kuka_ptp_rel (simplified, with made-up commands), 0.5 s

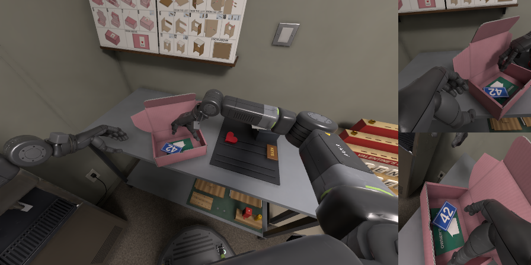R joints 77 35 -77 99 74 -58 6, 502 -44 928, 1 1 -100, 56 83 1, 96, tips 15 -13 122, 24 106 124, 6 106 125, -10 41 66, -22 39 59. L joints 52 72 -55 114 91 -35 26, 466 208 971, 0 -59 -81, -96 24 -17, 41, tips 15 -19 124, 21 -75 125, 4 -75 125, -13 -75 121, -28 -77 109. Torso joints 290. Base. Head -12 44. Camera 93 -15 1380, 67 -15 -73, -21 -98 1

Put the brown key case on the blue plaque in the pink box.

R: PTP_REL {A1 -2.39, A2 14.55, A3 3.51, A4 0.53, A5 11.63, A6 0.68, A7 -17.17}
L: PTP_REL {A1 -0.17, A2 -0.02, A3 -0.06, A4 -0.13, A5 0.10, A6 0.15, A7 -0.23}
L: GRIP(40.8)
SET_torso({t1 1.0})
